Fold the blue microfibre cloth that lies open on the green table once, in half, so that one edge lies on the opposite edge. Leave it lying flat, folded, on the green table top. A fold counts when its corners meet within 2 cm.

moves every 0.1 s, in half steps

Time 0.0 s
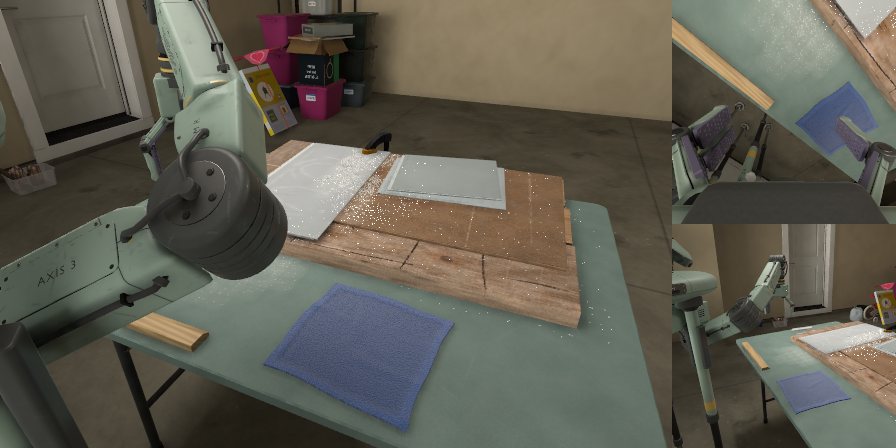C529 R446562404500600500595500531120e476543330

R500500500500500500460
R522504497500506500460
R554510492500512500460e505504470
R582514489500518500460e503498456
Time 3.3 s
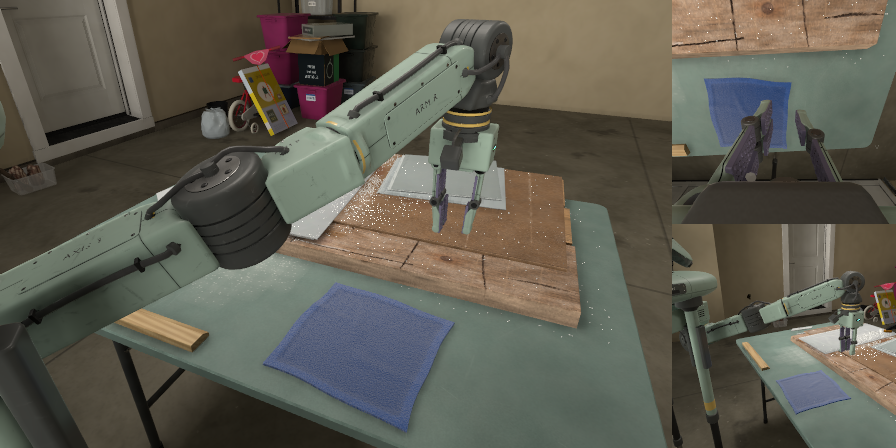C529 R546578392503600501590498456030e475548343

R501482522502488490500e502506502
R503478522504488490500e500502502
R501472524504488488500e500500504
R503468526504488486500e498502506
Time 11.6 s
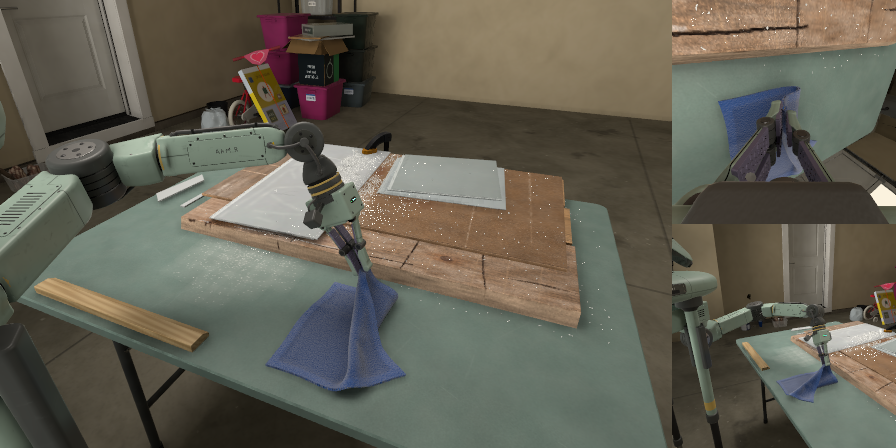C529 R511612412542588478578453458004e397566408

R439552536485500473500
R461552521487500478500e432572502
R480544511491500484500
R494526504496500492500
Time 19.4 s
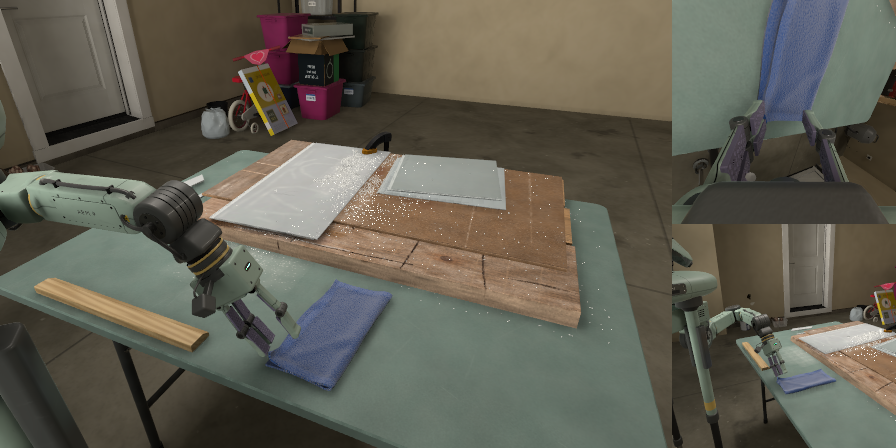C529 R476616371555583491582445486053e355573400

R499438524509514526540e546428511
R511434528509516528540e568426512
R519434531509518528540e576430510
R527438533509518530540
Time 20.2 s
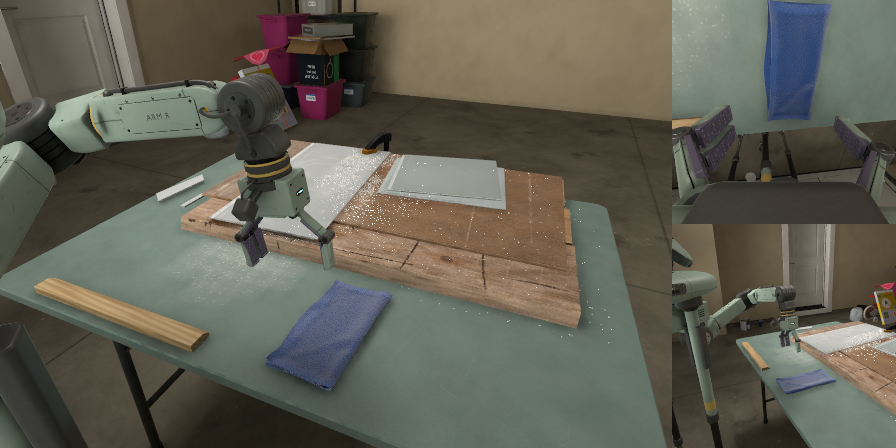C529 R484592384513599495590486459120e388549403

R518494513511516526500
R510500506507508516500
hold
R500502500500500500500
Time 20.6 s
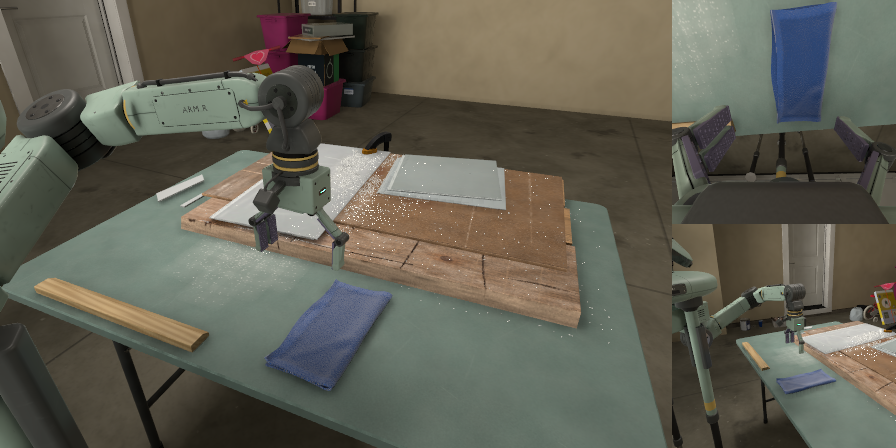C529 R486591386500600500588500452120e399546402

hold
R500500500
hold
hold
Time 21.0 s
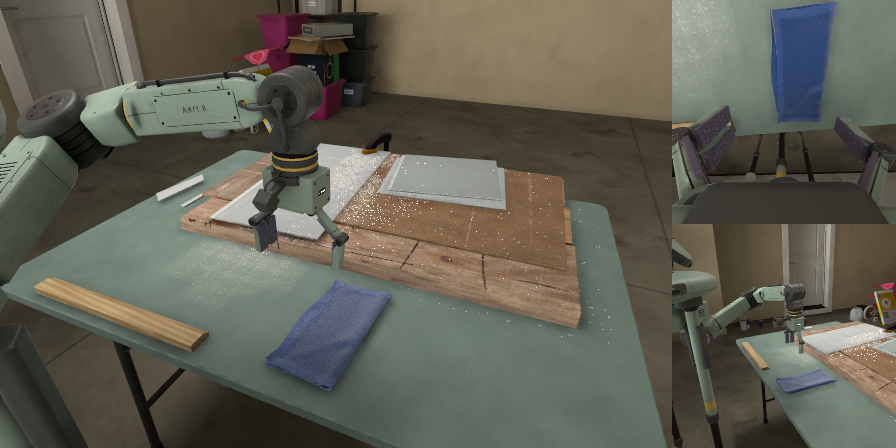C529 R486591386500600500588500452120e398546402

hold
hold
hold
hold
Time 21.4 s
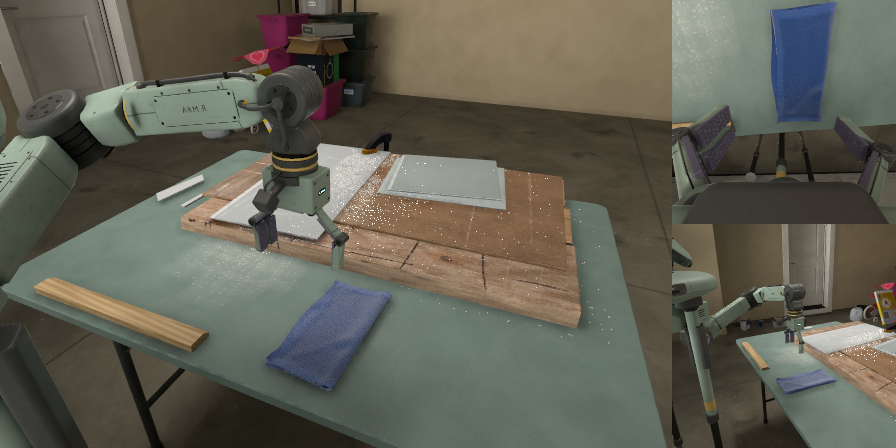C529 R486591386500600500588500452120e398546402

done
